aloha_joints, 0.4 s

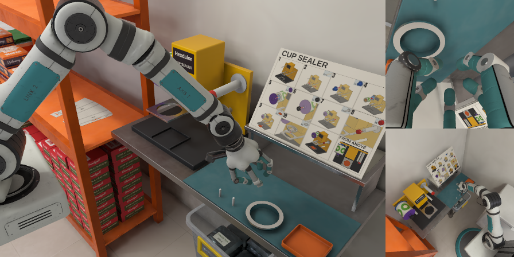R joints 21 35 103 4 11 -13, 681 -237 948, 48 -17 -86, 84 -16 51, 42, tips 0 -29 147, 27 -9 147, 17 23 146, -17 23 146, -28 -9 147. Torso joints 704. Base. Camera 56 -772 1619, 50 68 -53, 81 -59 0
[0.370, 0.611, 1.796, 0.068, 0.194, -0.220, 0.26, 0.000, -0.029, 0.147, 0.027, -0.009, 0.147, 0.017, 0.023, 0.146, -0.017, 0.023, 0.146, -0.028, -0.009, 0.147, 0.704, 0.000, 0.000, 0.000]

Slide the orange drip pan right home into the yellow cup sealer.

[0.494, 0.777, 1.503, 0.039, 0.531, -0.431, 0.27, 0.000, -0.029, 0.147, 0.027, -0.009, 0.147, 0.017, 0.024, 0.147, -0.017, 0.023, 0.146, -0.027, -0.009, 0.147, 0.704, 0.000, 0.000, 0.000]
